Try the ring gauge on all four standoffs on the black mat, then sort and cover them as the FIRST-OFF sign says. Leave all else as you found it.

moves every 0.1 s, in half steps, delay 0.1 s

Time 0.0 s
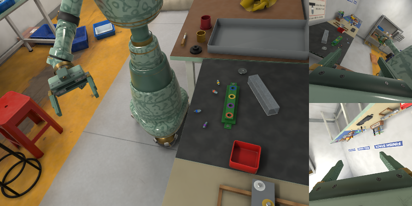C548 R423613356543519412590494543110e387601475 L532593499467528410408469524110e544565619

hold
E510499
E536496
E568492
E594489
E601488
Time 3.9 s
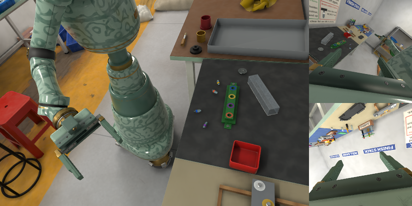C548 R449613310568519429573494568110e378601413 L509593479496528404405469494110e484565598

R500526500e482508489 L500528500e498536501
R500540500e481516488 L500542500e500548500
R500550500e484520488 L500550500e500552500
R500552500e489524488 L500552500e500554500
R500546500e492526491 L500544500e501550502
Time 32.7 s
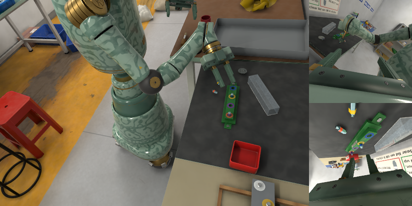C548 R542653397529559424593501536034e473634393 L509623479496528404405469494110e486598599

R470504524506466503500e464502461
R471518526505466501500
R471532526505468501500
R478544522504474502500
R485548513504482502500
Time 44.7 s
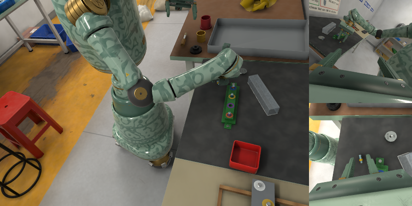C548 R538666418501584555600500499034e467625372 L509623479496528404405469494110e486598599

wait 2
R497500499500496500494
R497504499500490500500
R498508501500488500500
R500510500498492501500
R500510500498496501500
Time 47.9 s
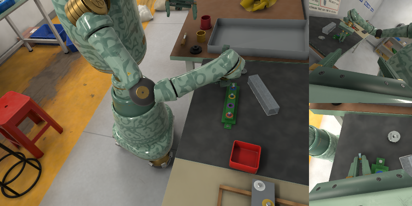C548 R538666417498585553600498507010e468624372 L509623479496528404405469494110e486598599

R502460480488486472500
R503470477485486470500
R503478477483486471500
R500482477483484471500
R502484476483484471500e473506493
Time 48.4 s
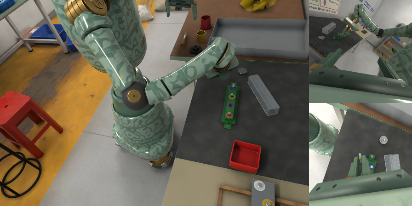C548 R539657412514589543595475520010e463622366 L509623479496528404405469494110e486598599

R503486477481484472500
R503488477479486473500
R503490477477486472500
R500492477476486475500
R502492476476486475500
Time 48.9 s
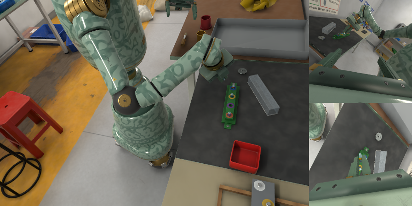C548 R540653406531590532583458537010e456623364 L509623479496528404405469494110e486598599

R503494477474486476500
R503496477473486477500
R502496476474486478500e474508499
R500498477474486478500
R501498478472486479500
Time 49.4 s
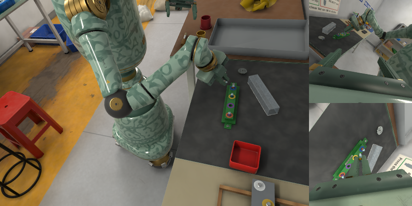C548 R540652400548586516566452559010e449624362 L509623479496528404405469494110e486598599

R503498477470488480500
R503500477470488480500
R502502476468488481500
R500504477467488482500
R503504477468490484500
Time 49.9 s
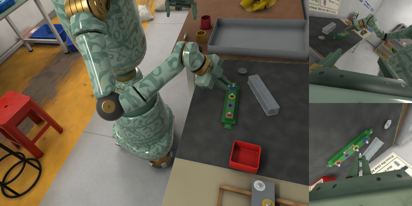C548 R541652393563578500549460578010e442624361 L509623479496528404405469494110e486598599

R503506477468492484500
R501508478466492485500
R501510478467492487500
R503512477467492487500e484508505
R502516480471494489500e486510508
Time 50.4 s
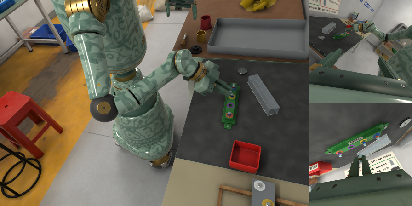C548 R542654387574565484536481591010e438624360 L509623479496528404405469494110e486598599

R501518486477496492500
R499518491484498496500
R499518494489500497500
R499512498
R499504498500500500500
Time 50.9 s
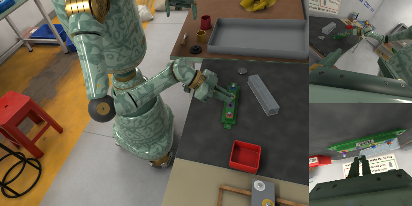C548 R543659383580554473532500595010e435626362 L509623479496528404405469494110e486598599

hold
hold
hold
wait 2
R500504500
R498508501
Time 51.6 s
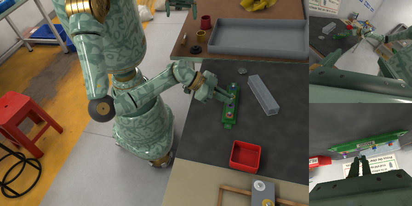C548 R543660382580554473532500595010e435626362 L509623479496528404405469494110e486598599

R498508501
R498508501
R498510501
R500510500
R500510500
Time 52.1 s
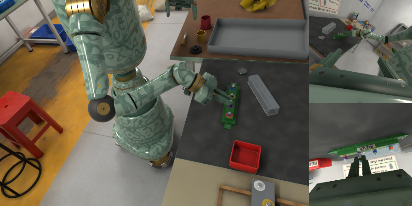C548 R542663383580554473532500595010e435627363 L509623479496528404405469494110e486598599

R500508500
R498508501
R498510501
R500510500
R500512500
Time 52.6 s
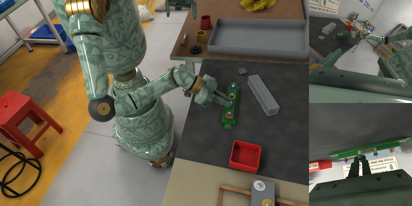C548 R542665382580554473532500595010e435627363 L509623479496528404405469494110e486598599

R500508500
hold
R500500500
hold
hold
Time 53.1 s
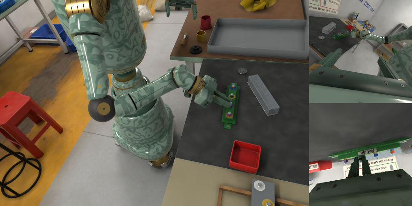C548 R542665382580554473532500595010e434628364 L509623479496528404405469494110e486598599

hold
hold
hold
R501500502500500500512
hold
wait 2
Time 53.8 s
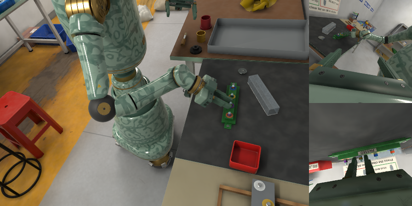C548 R542665383580554473532500595022e435628364 L509623479496528404405469494110e486598599

hold
hold
hold
R500482500
R501464502501498502500
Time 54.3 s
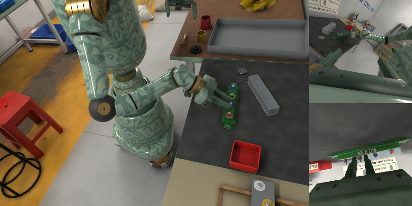C548 R542665383580554473532500595022e435628364 L509623479496528404405469494110e486598599

R509454516500496512500
R516456532500496523500
R523464547501494530500
R526476552502492531500
R526484552500490532500
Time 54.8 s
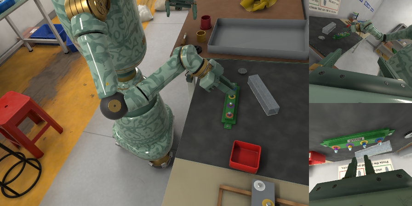C548 R546654390570567477527505596022e444627364 L509623479496528404405469494110e486598599

R524490553501490534536
R524494553503490533500
R524496553503490533500
R524500553503488533500
R524504553505488532500
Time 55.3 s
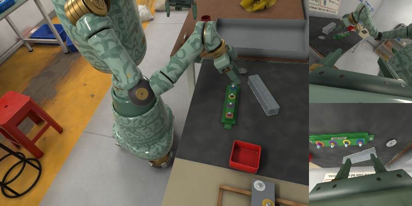C548 R552652403551585483516510598058e466629376 L509623479496528404405469494110e486598599

R524506553505488532500e565488557
R524508553506488531500e562484559
R524512553506488531500
R524518553506486531500
R524526553508486530500
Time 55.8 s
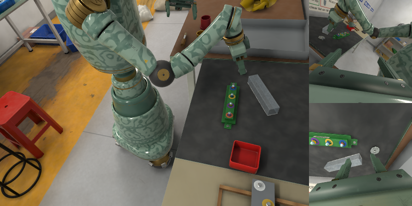C548 R560655419522597493500507600058e484624391 L509623479496528404405469494110e486598599

R525532550509488527500
R519538540506490522500
R513542530505492516500
R507536517504496507500
R501526506501498502500
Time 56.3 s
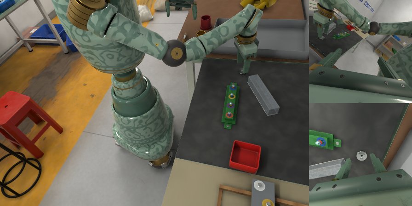C548 R565665430500600500489500599058e496616406 L509623479496528404405469494110e486598599

R499514498500500500500
hold
hold
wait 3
R500500500500500500492
R503502501
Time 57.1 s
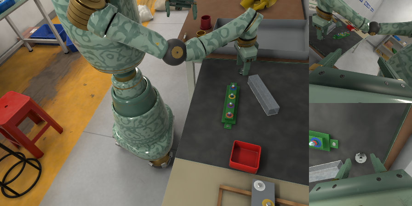C548 R565667431500600500489500599058e497616407 L509623479496528404405469494110e486598599

R505506501
R504508500
R503510501
R501510502
R498510501
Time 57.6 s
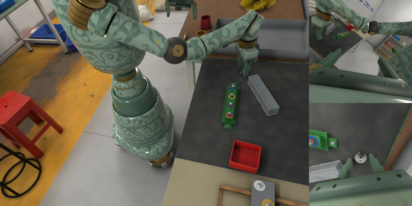C548 R566669431500600500489500599050e497615408 L509623479496528404405469494110e486598599

R497510499
R499510498
R500510500
R500500500
hold
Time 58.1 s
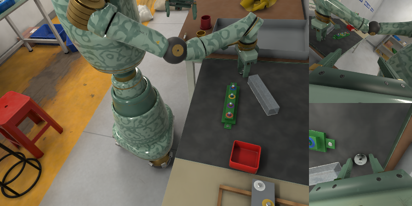C548 R566672431500600500489500599050e497615409 L509623479496528404405469494110e486598599

hold
hold
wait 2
R497498499
R496498500500500500494
hold
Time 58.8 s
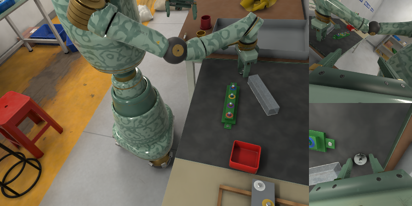C548 R566672431500600500489500599050e497615408 L509623479496528404405469494110e486598599

hold
hold
R500498500500500500481
hold
hold
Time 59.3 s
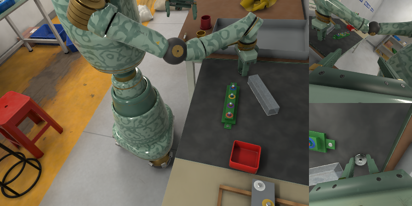C548 R566671431500600500489500599034e497615408 L509623479496528404405469494110e486598599

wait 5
R497498499
hold
hold
hold
R500480500
R499458498
R495440491500492500500
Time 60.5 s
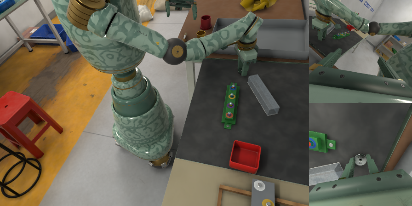C548 R566670431500600500489500599034e497616408 L509623479496528404405469494110e486598599

R487434482500482500500
R481446472500474500500
R477462465500468500500
R475476461498464501500
R474484459499464503500
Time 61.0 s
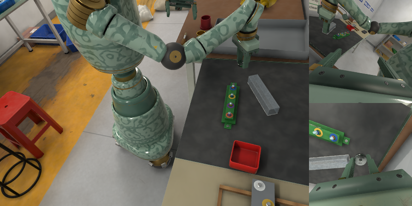C548 R562656425501600500471500596034e495616400 L509623479496528404405469494110e486598599

R474492459499464503500
R475494461500464500500
R475498461500464500500
R475502461500464500500
R475508461500464500500
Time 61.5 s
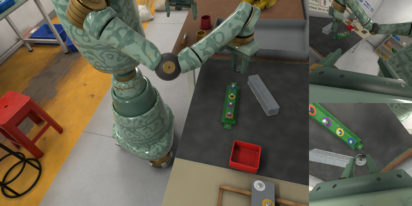C548 R556653414501600500441500581034e490618390 L509623479496528404405469494110e486598599

R476514463498466501500
R481516467498470501500
R485520474500476500500e480516493
R488522484501486502500e484516500
R493520492500494500500
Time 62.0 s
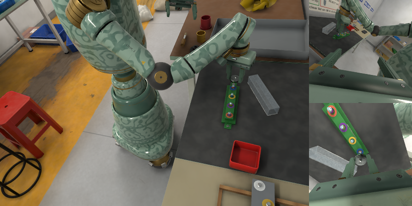C548 R550657405501600500420501560034e483621384 L509623479496528404405469494110e486598599

R498512497
R499504498500498500500
R498500501
hold
hold
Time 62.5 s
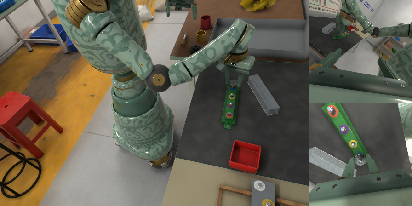C548 R550661404500600500418500557034e482623385 L509623479496528404405469494110e486598599

hold
R501502502498500501500
R501504502
R499504503
R498502501
R500504500
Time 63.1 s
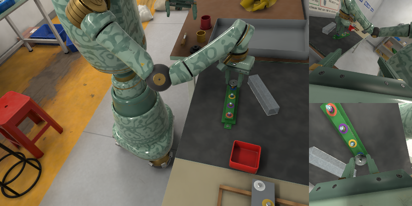C548 R550662405500600499418500557034e482623385 L509623479496528404405469494110e486598599

R499504498
R499504498
R499504498
R498504501
hold
